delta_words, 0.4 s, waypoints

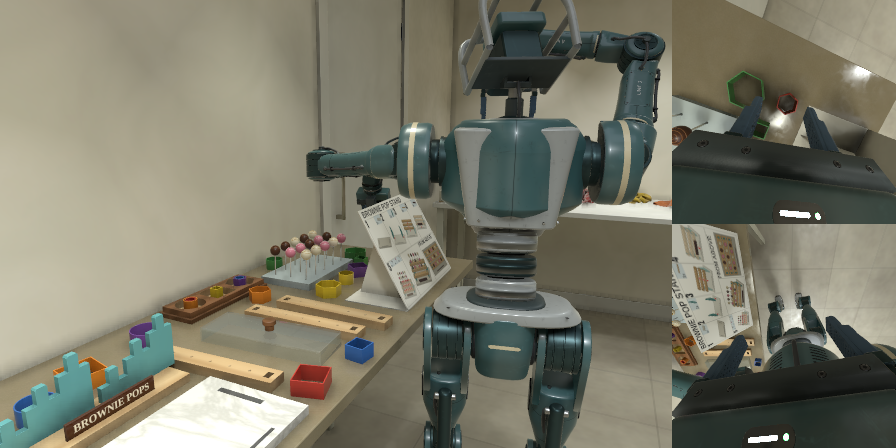R 458 25 1387, 0 100 0, 96 0 -27, 110. L 136 371 1766, 12 93 35, 95 0 -32, 58. Base. Camera 527, 0 21 98, 100 2 0

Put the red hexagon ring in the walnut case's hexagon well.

R right 0 L right 18 down 106 near 4 cw 2 B500500500
